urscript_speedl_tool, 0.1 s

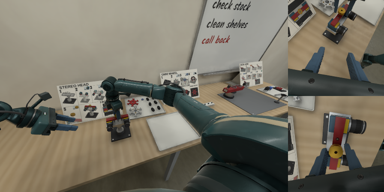R -163 422 412, 0 100 0, 62 0 -78, 37. L -318 345 285, 51 75 43, 64 0 -77, 50. Base. Camera 594, 0 56 83, 100 0 0

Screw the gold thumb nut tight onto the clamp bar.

speedl(in_tool([0.000, 0.000, 0.000, 0.00, 0.00, -2.12]), a=5) # right
rq_move(169) # right
speedl(in_tool([0.000, 0.000, 0.000, 0.00, 0.00, 0.00]), a=5) # left
rq_move(138) # left
set_base([0.000, 0.000, 0.00])
